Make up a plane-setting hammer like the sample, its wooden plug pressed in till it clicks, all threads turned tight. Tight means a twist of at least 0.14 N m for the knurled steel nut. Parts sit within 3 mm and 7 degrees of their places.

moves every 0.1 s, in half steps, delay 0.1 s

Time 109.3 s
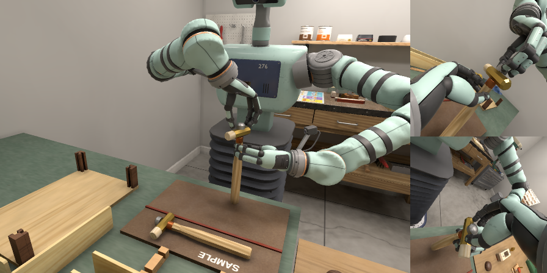C520 R524543386505600503593495535028t513519604i520559605m505559605e469515437 L525559385423500564564512576009t515470604i519447605m505449606e634529393

R503500500500504500500t500505500i500495500m500495500
R501498501500506500500t500505500i500495500
R500496503500506500500t500505500i500496500m500496500
R498498504500512500500t500502499i500499499m500499499
R498498504500522500500t500506498i500498499m500498499
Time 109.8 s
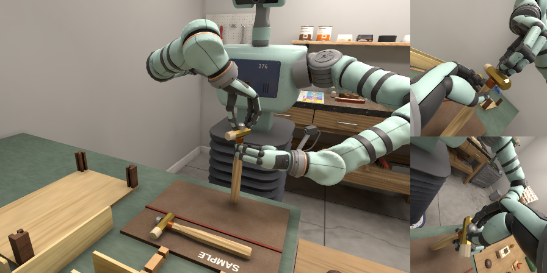C520 R524543386505600503595495531018t513523605i520554605m505554605e469515438 L525559385423500564564512576009t515470604i519447605m505449606e634529393

R498496504499554501500t501509497i499497498m500497498
R498498504500586503500i499497499
R498496504500600500500t501509498i499497499
R498496504499604499500t502509498
R501496504497604500500t502510498i500496500m500498500
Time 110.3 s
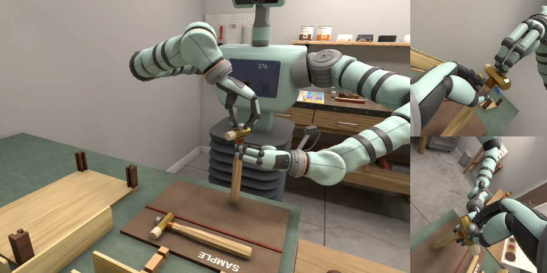C520 R524543386503600500593497463015t512525604i519553604m505552604e455516445 L525559385423500564564512576009t515470604i519447605m505449606e635529393

R501496504499602501500i500495499
R501496504500602500500m500497499e507438502
R501498501499604499500t503511497i499494498m500496498
R501498501499604501500m500495499
R500498503500604503500i499495499
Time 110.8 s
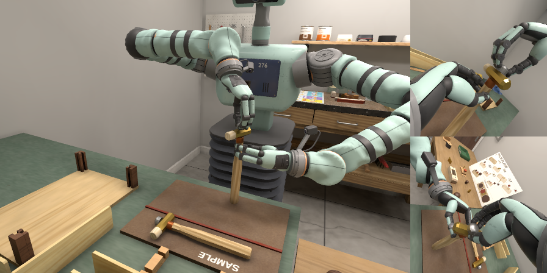C520 R524543386501600497521497402014t511526604i520552605m505552604e452500448 L525559385423500564564512576009t515470604i519447605m505449606e634529393

R501496501498604504500t504511497m500496499
R501496501498606504500
R499498501500606503500
R499496501501596504500t504509498m500497499
R500496503501560504500
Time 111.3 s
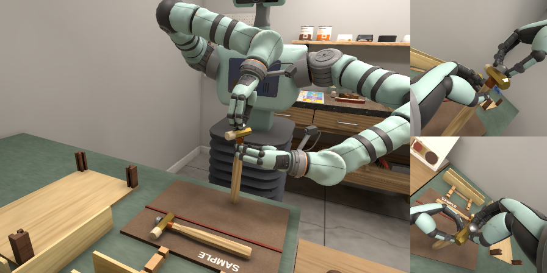C520 R524543386497600498430496428014t510525604i520552605m505551604e477481442 L525559385423500564564512576009t515470604i519447605m505449606e634529393

R498496504500522503500t505508498i499496499m500498499
Rt504508498i499497499
Rt503507498
R500496503500498500500t502505499i499497499m500499499
R501496501500494500500t501502500i500499500m500499500
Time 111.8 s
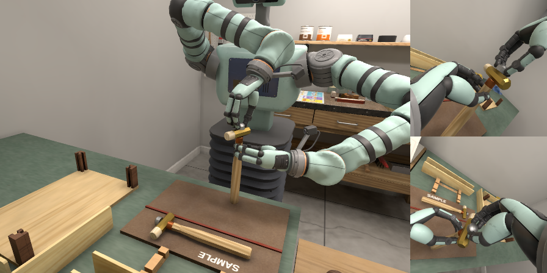C520 R523543386495600498419495442014t512525604i520553605m505552604e486477442 L525559385423500564564512576009t515470604i519447605m505449606e634529393

R501496501500482500500t500499500i501500500m500501500
R500496503500448500500t500499500i500501500
R497496503501414499500t500498500i500502500m500502500
R496498504500398497500t500498500i500503500m500503500
R496498504500394497500t500496500i500505500m500505500
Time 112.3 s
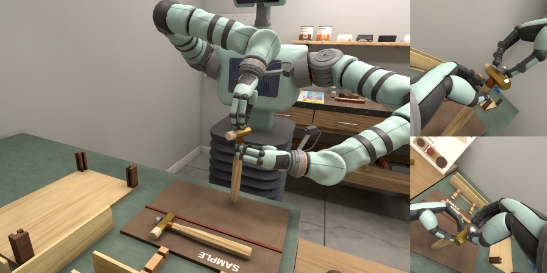C520 R524543386497600497455496411019t512522605i520554605m505554605e474482442 L525559385423500564564512576009t515470604i519447605m505449606e634529393

R497498503500394497500i500505500m500505500
R499498501500394497500
R500498503500394497500
R499496501500394497500e466580513
R497496500500394494500
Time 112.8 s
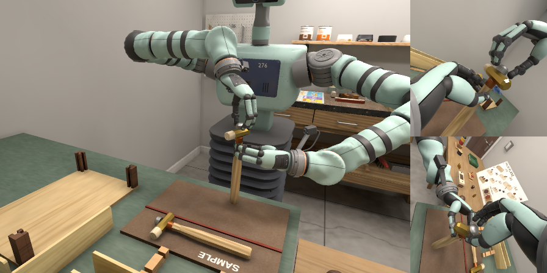C520 R524543386500600497552497415028t512519605i520560605m505559605e451502448 L525559385423500564564512576009t515470604i519447605m505449606e634529393

R499498501502394496500
R500498500500394497500
R501498501502394496500
R503496503503394497500
R504496504500402497500
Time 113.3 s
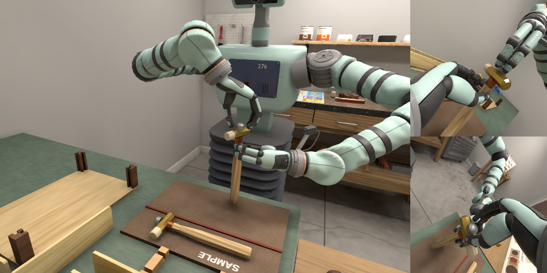C520 R523543386504600501600496498028t512519605i520560605m505559605e457516443 L525559385423500564564512576009t515470604i519447605m505449606e634529393

R504496504500438497500
hold
hold
hold
hold
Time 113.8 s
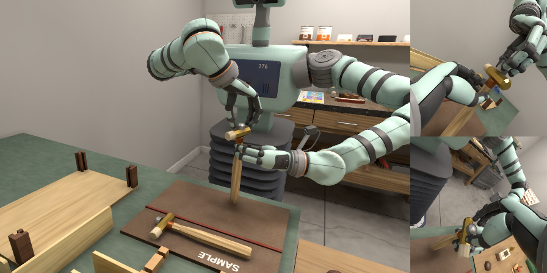C520 R524543386505600503594494535028t512519605i520560605m505559605e470515437 L525559385423500564564512576009t515470604i519447605m505449606e634529393

R500498503
hold
R500498503
R500498503
hold
hold
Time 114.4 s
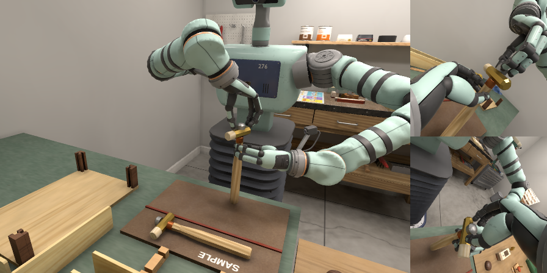C520 R524543386505600503594495535028t512519605i520560605m505559605e470515437 L525559385423500564564512576009t515470604i519447605m505449606e634529393

R498498504t500504500i500497500m500498501
R500500506500502500500t500506500i500495500m500496501
R500498506500504500500i500495500m500496500e503512500
R498498504500506500500t500501500i500499500m500499500e503516500
R498498504499512501500t501504499i499499500m500499499
R498498504499522501500t501509498i499498499m500497499
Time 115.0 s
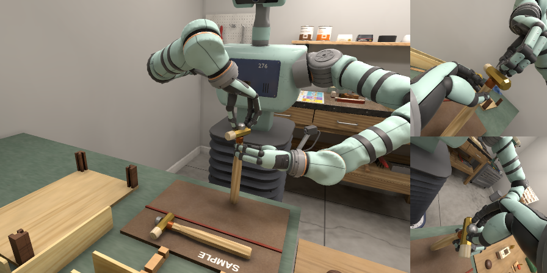C520 R524543386505600503595495532020t512522605i520555605m505556605e470517438 L525559385423500564564512576009t515470604i519447605m505449606e634529393

R500496503501556501500t502512497i499496499m500496498
R500496503501590501500i500496499
R498498504497604500500t502512497i500495499m500496499
R497498506497608500500
R500496506497608500500e459466527
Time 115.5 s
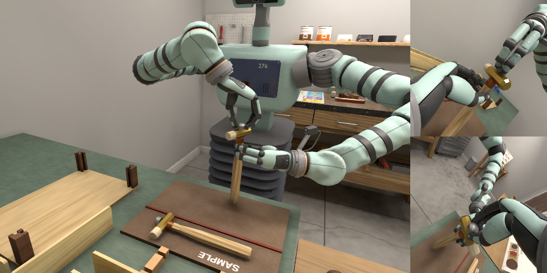C520 R524543386503600500596497471015t511526604i520553605m505553604e455518445 L525559385423500564564512576009t515471604i519447605m505449605e635529393

R503496503497606500500t503511497i499495499
R503496503499606499500
R503498503500608500500t504510497i499496499
R503498503499608501500
R501496501497606503500t504508498
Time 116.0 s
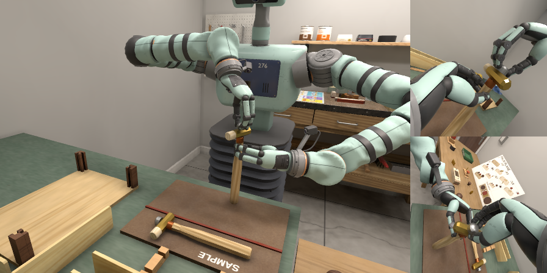C520 R524543386501600497525497403014t511526604i520553605m505552604e453504447 L525559385423500564564512576009t515471604i519447605m505449605e634529393

R501496501498608504500i499497499m500498499
R499496501498600504500e608418478
R499496501498562504500
R497496503500522503500
Rt505510497i499495498m500496499
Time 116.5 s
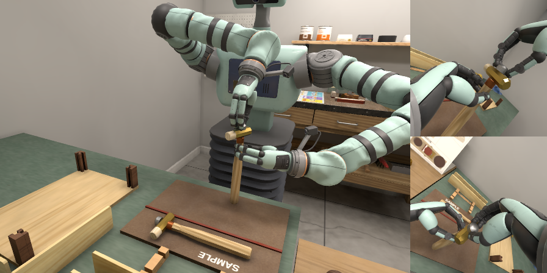C520 R524543386497600497442496418014t511526604i520553605m505553604e474484441 L525559385423500564564512576009t515470604i519447605m505449606e634529393

Rt505511497i499494498
Rt504508498i500496499m500497499
R501496501t501503500i500499500m500499500
Rt500499500i500501500m500501500
Rt500499500i500502500m500502500
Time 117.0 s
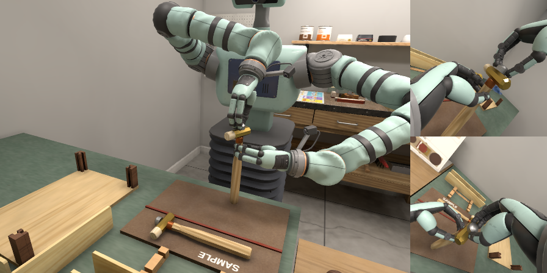C520 R524543386496600497441496419015t510526604i520553605m506553605e475483441 L525559385423500564564512576009t515470604i519447605m505449606e634529393

Rt501498500i500503500m500503500
Rt501498500i500503500m500503500
Rt501495500i500505500m500505500
Rt503494500
Rt503494500m500503500
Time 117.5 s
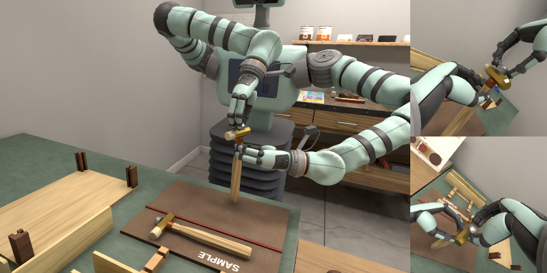C520 R524543386496600497441495419022t510522604i520557605m506557605e475483441 L525559385423500564564512576009t515470604i519447605m505449606e634529393

Rt504495500m500502500
hold
hold
R500494503
R500478503t501500500
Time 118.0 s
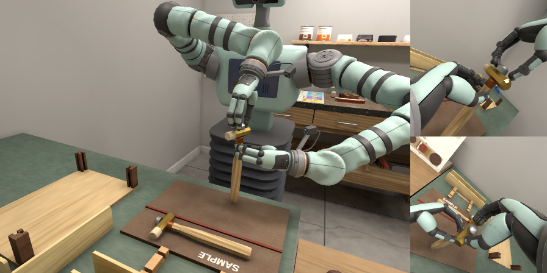C520 R524543386496600497441495419032t514516604i520560605m506560605e475483441 L525559385423500564564512576009t515470604i519447605m505449606e634529393

R500462503t500502500
R498454504t499502500 L500494503
R498454504 L500490503499500499500
R494472505499496501500t499501500 L500486503496498496500
R487494509497492503500 L500486503492498491500
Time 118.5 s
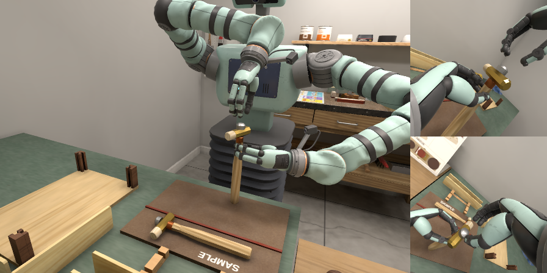C520 R524534386496600497441496419030t513517604i520560605m506560605e475478444 L525558385423501564564512576009t515470604i519447605m505449605e635529393

R477506513496484504500 L496488504489498485500
R467512517496474507500 L493490504487496480500
R461514520494470508500 L490492504483494475500
R460516521493468510500 L490494504483494475500
R460516521494466508500 L491498505483494475500
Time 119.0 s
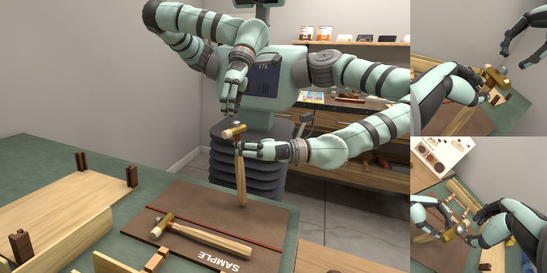C520 R517536389492599492457489410030t513518604i520560605m506560605e464482447 L524557385423520560563510577009t515470604i519447605m505449605e637522393

R460514521494466508500 L491502505483494475500
R458516523493468510500 L491504505483494475500
R460516524493468510500 L491506505483496475500
R458516523494468508500 L490508507483496475500
R458516523494468508500 L490510507483494475500
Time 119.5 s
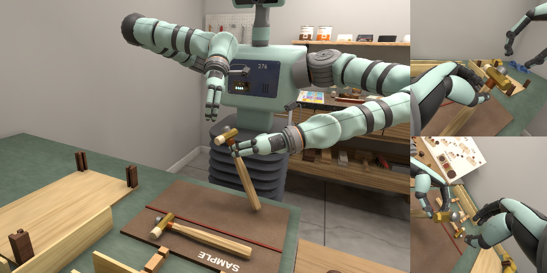C520 R506541393487597482489480403030t513518604i520560605m506560605e446491455 L522560385428548551561508579009t515471604i519447605m505449605e637520393

R460516521494466508500 L490514507483494475500
R460516521494466508500 L488514505480494475500
R458516520493468507500 L488516505480496475500
R458516520491468508500 L490518504483496475500
R460518521493466510500 L491522505483494475500
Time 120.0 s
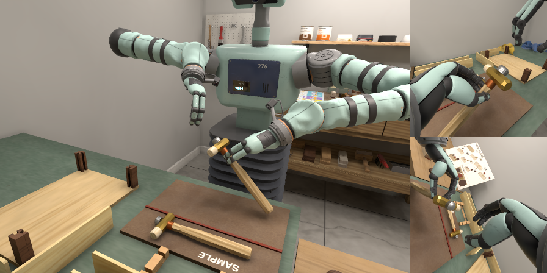C520 R494546398487595471522474406030t513518604i520560605m506560605e431500471 L519566386440571537558507581009t515471604i519447605m505449605e632523391

R465520519493466510500 L490524507483494475500
R477528513494468508500 L490526507483494475500
R490536507494468508500 L490526504483494475500
R501544501494466508500 L490526504483494475500
R510550499494466508500 L491530505483494475500e445502491
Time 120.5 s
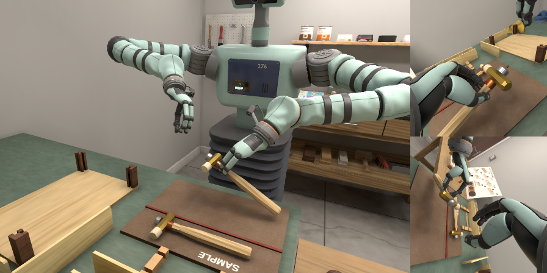C520 R486554401489591461553472420030t513518604i520560605m506560605e424506485 L517574386458588521556507583009t515471604i519447605m505449605e622524388

R514552498493468510500 L490532504483494475500e444504492
R514552498493468510500 L490534504481494474500e441510495
R511552498494466508500 L490538507481494474500e441516498
R513550496493466507500 L490540507484496477500e441518501
R513550496491468508500 L491538505484496480500e448516502
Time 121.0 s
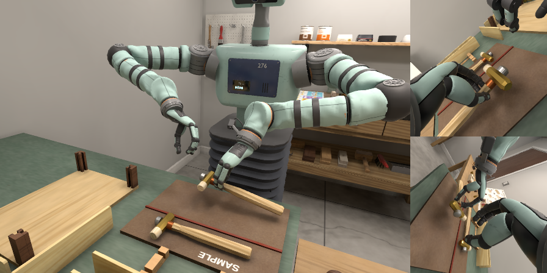C520 R489569400496588453578473443030t513518604i520560605m506560605e424512483 L514585386481598503553508585009t515471604i519447605m505449605e606527386

R514550498493468510500 L493532504485496481500
R514550498494472508500 L496522504489496485500
R516548496496476507500 L497516506493498490500
R520542495498484504500 L498508504495498494500
R521534494500492503500 L500502503496498496500
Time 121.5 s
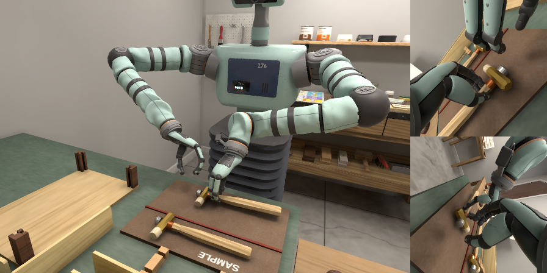C520 R493584398504585447592476469030t513518604i520560605m506560605e428514474 L513594386497600491551509585009t515471604i519447605m505449605e595531387

R516524496
R510514499
R506504500
hold
hold
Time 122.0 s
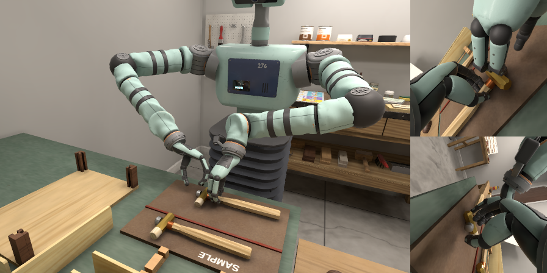C520 R496590397505585447594478473030t513518604i520560605m506560605e430519471 L512595386499599490551510586009t515471604i519447605m505449605e593531387

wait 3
R503496500 L503498500
hold
hold
R500506494500498500500
R498514489500496500500
R499516490
R500514494
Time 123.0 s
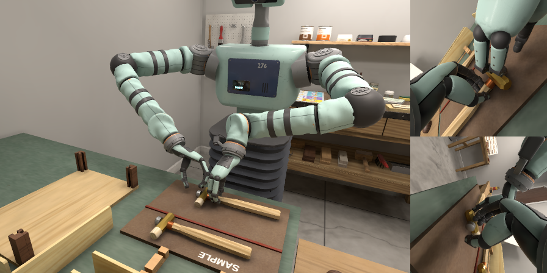C520 R496592395506585447594477474030t513518604i520560605m506560605e431519469 L513595386499599490551510586009t515471604i519447605m505449605e593531387

R503512497
R502518496501500499500m500501502
R500518492514500495500 L501498499
R496516487527500491500i500502501m500502504 L500498497
R495516483533502491500m501503504
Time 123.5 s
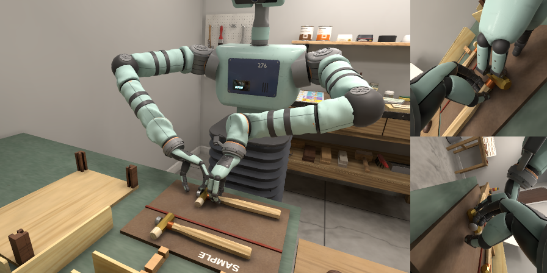C520 R497594395509586450593475474028t513518604i520559605m505559602e433518466 L513595386499599489551510586009t515470604i519447605m505449605e593532387

R494516481536502491500i501503501m501504505 L500498494
R493518484536502491500i500504501
R493520484536502491500i500504501m501505506 L499498496
R496522487536500491500i500504501 L499498496
R498522489536500491500e548512461 L499498496
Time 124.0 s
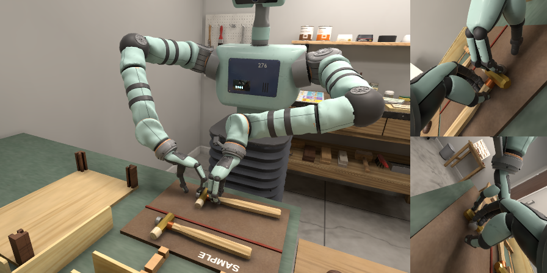C520 R495593392522595477590471466029t513518604i520560605m505560603e447503451 L512595386499599490551510586009t515471604i519447605m505450605e593532387

R499524490536500491500i499500500m501505506e538526470 L499498496
R497524491536500491500i500498499m500506506e532538473 L499498496
R497524494536500491500e529542478 L497498494
R501524499534500493500i500499500m500507506e526548481
R504522504523498498500e517538486
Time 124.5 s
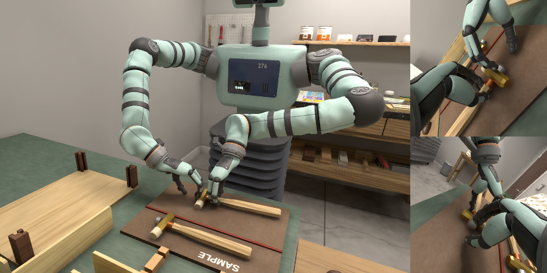C520 R494593389534594506586472458030t513518604i520561605m506560604e455508444 L512595385499599490551509586009t516471605i519447605m505450605e593531387

Rm499507505
Rm499507505
R507524507504500504500
Rm499508505
R504522507
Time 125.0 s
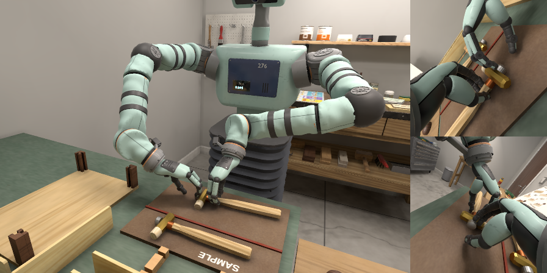C520 R494593389537592514585473456030t513518604i520561606m506560605e456511444 L512595385499599490551509586009t516471605i519447605m505450605e593531387

R503510509m498508504
R501498507m498508504e491500505
R503492506496498507500e484490512
R504488504488500508500e484484512
R504486504491500505500m500501500
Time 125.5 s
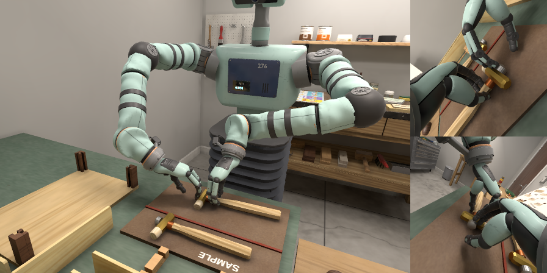C520 R494592390534593513586474456033t513518604i520561606m504566609e454509445 L512595384499599490551509586009t515471605i519447605m505450605e593531387

Rm501496497
Rm501494496
Rm501495497
hold
R501498504490496504500e490504507
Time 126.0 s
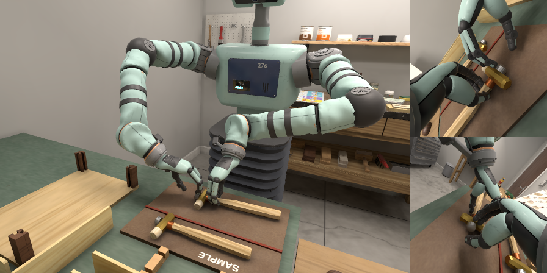C520 R494591390532594510587475457031t513518604i520561606m505562606e453507446 L512595384499599490551510586009t516471605i519447605m505450605e593531387

R501498507480494508500
R500498508474494510500e472502520
R501498510470494512500
R504498510468496513500
R504498510467500512500
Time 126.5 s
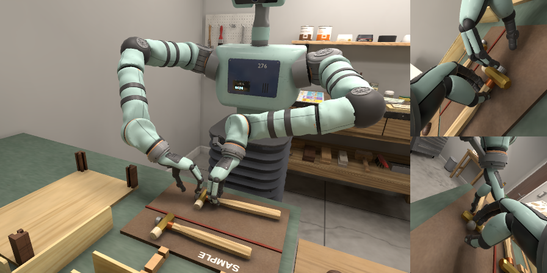C520 R494591391525597493591474466031t513518604i520561606m505561606e446506451 L512595384499599490551510586009t516471605i519447605m505450605e593531387

R505500512467500512500
R505500512467500512500
R504502510467500512500
R504502510470500512500
R503504509471500510500
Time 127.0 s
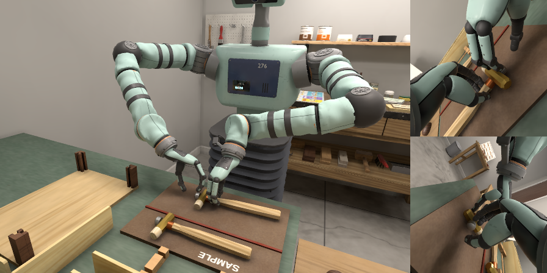C520 R494592392514592463594475475031t513518604i520561606m505561606e437510460 L512595384499599490551510586009t516471605i519447605m505450605e593531387

R503504506476500509500
R503508503486500505500
R501512499
R502514496
R503518494503500500500
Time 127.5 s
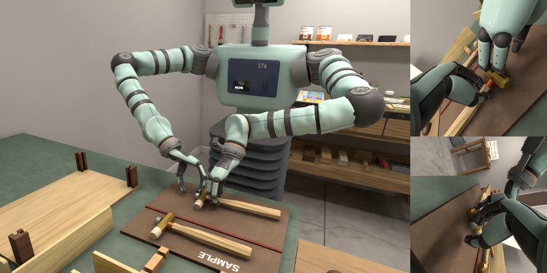C520 R495593392509584447595477479031t513518604i520561606m505561605e432519466 L512595384499599490551510586009t516471605i519447605m505450605e593531387

R500520492516500496500 L500498500
R496518487530500491500 L500498497
R496518484534502490500 L499498496
R495518483536502491500m502501504 L499498496
R493518484537502493500 L497498494
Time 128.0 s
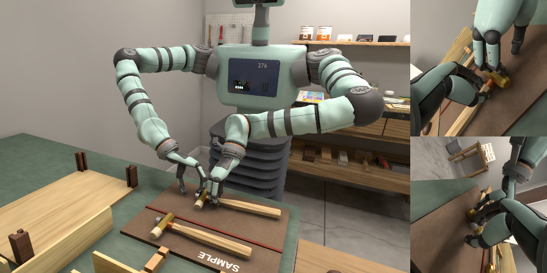C520 R495594391516591461593473476029t513518604i520560605m505560602e437514460 L512595384499599489551510586009t516471605i519447605m505450605e593531387

R492520483537502493500m501502505
R492520483536502491500i500501500m500503506 L497498494
R492522483536502491500m500503506 L499498493
R493522484537502493500m499503507 L499498493
R495524486536500494500m499504507 L496498493
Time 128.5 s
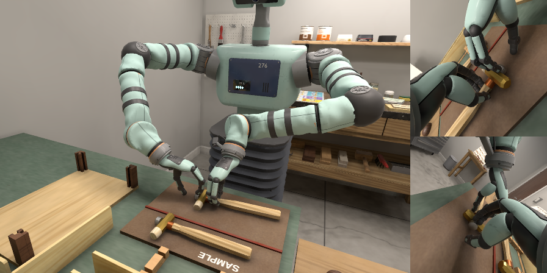C520 R494593390528596491590471468030t513518604i520561605m508560603e447510450 L512595384499599490551510586009t516471605i519447605m505450605e593531387

R496524487536500494500i500499500m498503506
R499526490534500496500 L497498494
R502526496523500501500m497504505e526540484
R503524503511500503500e510524496
Rm497504504
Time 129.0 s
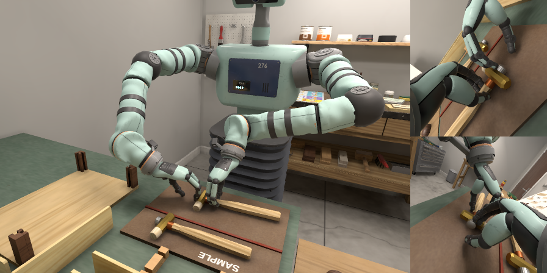C520 R493593387536592516588473461030t513518604i520560605m507560605e456517444 L511595383499599490551509586009t515471605i519447605m505450605e593531387

R504524504503500506500m496504504
R504524504
hold
R504522504m496504503
R501510504
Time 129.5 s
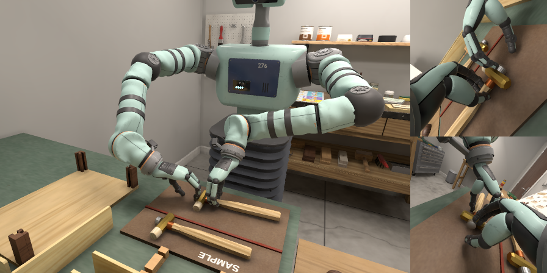C520 R493593387536592516587472460030t513518604i520560605m506560606e456517444 L511595383499599490551510586009t515471605i519447605m505450605e593531387

R498498504
R500488503496500507500m498502501
R500482503488500508500m500501500
R501484504491500505500m502499498
Rm503497497
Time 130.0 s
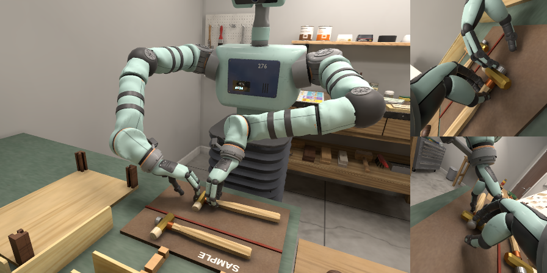C520 R493592387533594513589474461032t513518604i520561605m502564609e453513446 L511595382499599490551509586009t515471605i519447605m505450605e593531387

hold
hold
R503498506490500504500 L501498501
R504498510478500509500
R504498513473500512500
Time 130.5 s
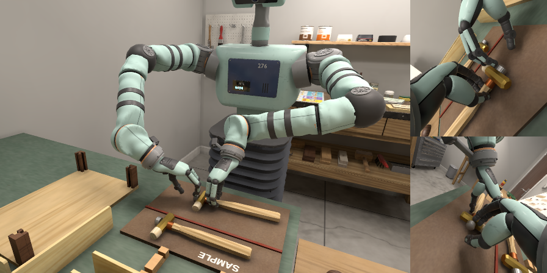C520 R493591387531595509589474462030t513518604i520560605m505561606e452511447 L511595382499599490551509586009t515471605i519447605m505450605e593531387

R505498512470500512500
R505498512468500513500
R505498512467500512500
R505498512467500512500
R504500513468500513500
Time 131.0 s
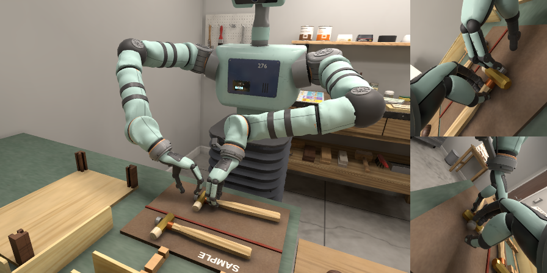C520 R493591389520596480592475470030t513518604i520560605m505561606e443508454 L511595382499599490551510586009t515471605i519447605m505450605e593531387

R505502512468500513500
R504502510468500510500
R503502509471500510500
R503504506476500509500
R503508500486500505500
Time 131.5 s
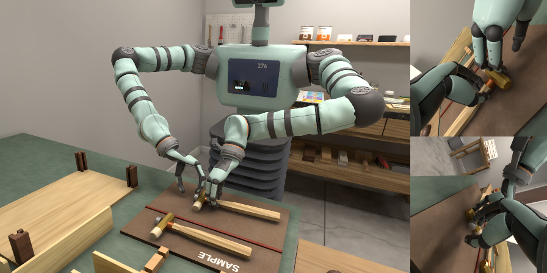C520 R494592391509588453595477477030t513518604i520560605m505561606e434515464 L511595382499599490551510586009t515471605i519447605m505450605e593531387

R501512499
R503514497
R502520496503500497500m501500501
R500520492514500495500
R496518487529500493500i500501500 L500498497
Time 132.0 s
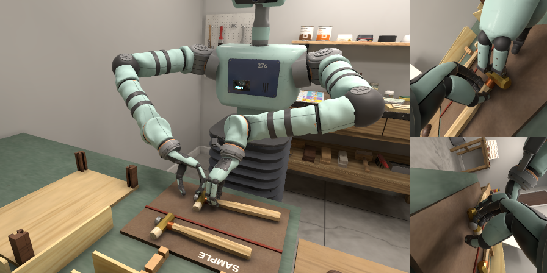C520 R494594390509584447595476479029t513518604i520560605m504560603e433520465 L511595382499599489551510586009t515471605i519447605m505450605e593531387

R496518484536500491500m502502503 L499498496
R496518484537502490500m502502504 L499498496
R493518484536502491500i499502500 L499498496
R493520484536502491500m501503505 L497498494
R493520484537502493500m500503506 L497498494
